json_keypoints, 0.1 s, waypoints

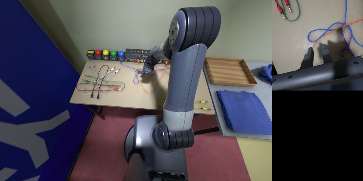R 486 153 98, 2 33 -94, 100 -6 0, 24. Base. Head 5 62. Camera 5 159 729, 47 4 -88, 9 -100 0
{"arm": {"points": [483.0, 113.3, 210.7, 463.5, 154.6, 97.6, 507.6, 151.9, 97.6]}, "base": [0.0, 0.0, 0.000], "head": [0.087, 1.080]}

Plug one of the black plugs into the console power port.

{"arm": {"points": [406.7, 186.1, 221.8, 361.6, 194.3, 108.8, 389.1, 228.0, 108.6]}, "base": [0.4, -0.5, 0.000], "head": [0.083, 1.077]}
